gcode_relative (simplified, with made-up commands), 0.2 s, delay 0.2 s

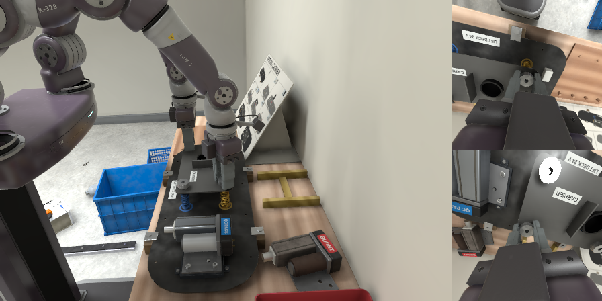R 501 -83 78, -1 0 -100, -47 88 0, 28. L 400 116 78, 0 0 -100, -3 100 0, 28. Base. Camera 512 -696 497, -1 88 -48, 100 -2 -5

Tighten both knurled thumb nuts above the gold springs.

T1 G91 G1 X0.0 Y0.0 Z0.0 A0.0 B0.0 C0.0 S40.8
T2 G91 G1 X0.0 Y0.0 Z0.0 A0.0 B0.0 C0.0 S40.8
